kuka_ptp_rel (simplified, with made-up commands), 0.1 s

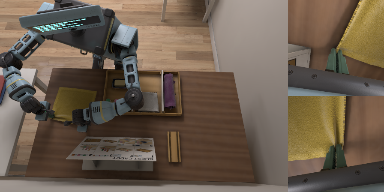R joints 113 23 -90 82 89 -83 -50, 560 -84 22, -4 10 -99, 94 33 0, 4. L joints 118 35 -97 95 89 -77 -12, 545 153 23, 3 -10 -100, -94 -33 0, 3. Torso joints 373. Base. Camera 682 579 1157, -37 -12 -92, -34 94 1

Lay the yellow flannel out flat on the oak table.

R: PTP_REL {A1 0.15, A2 -0.05, A3 0.00, A4 0.02, A5 -0.01, A6 -0.17, A7 -0.05}
R: GRIP(16.3)
L: PTP_REL {A1 0.01, A2 0.08, A3 0.12, A4 -0.06, A5 0.13, A6 0.01, A7 -0.19}
L: GRIP(15.7)
